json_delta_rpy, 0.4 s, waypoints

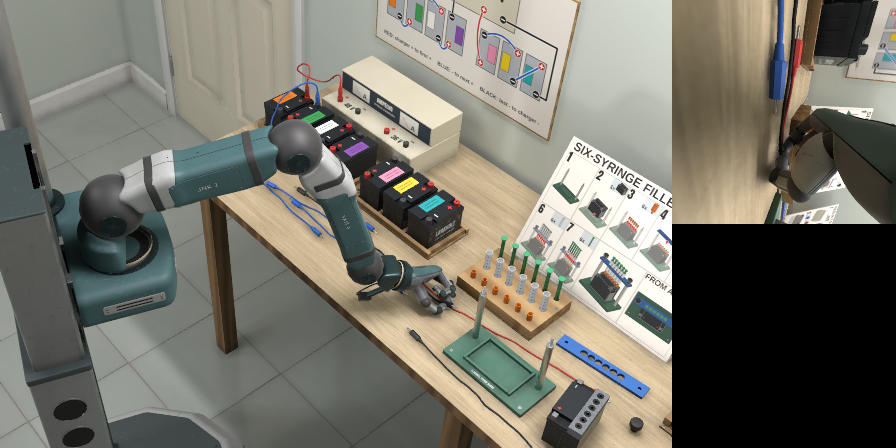R 714 -141 783, 46 -63 -63, 82 57 3, 1, tips 18 35 105, 19 56 108, 7 44 63. Base. Camera -10 -1233 2226, 28 67 -68, 93 -37 2

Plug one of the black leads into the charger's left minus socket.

{"arm": {"position": {"x": -0.3, "y": -0.9, "z": 34.7}, "rotation": {"roll": -0.1, "pitch": 0.2, "yaw": -0.1}, "grip": 0.00, "thumb": {"thumb_x": 1.3, "thumb_y": 15.1, "thumb_z": -8.0}, "index": {"index_x": 3.1, "index_y": -17.0, "index_z": -10.0}, "middle": {"middle_x": 0.0, "middle_y": 1.0, "middle_z": 0.2}}, "base": {"forward": 0.1, "left": 0.0, "turn_left": 0.0}}
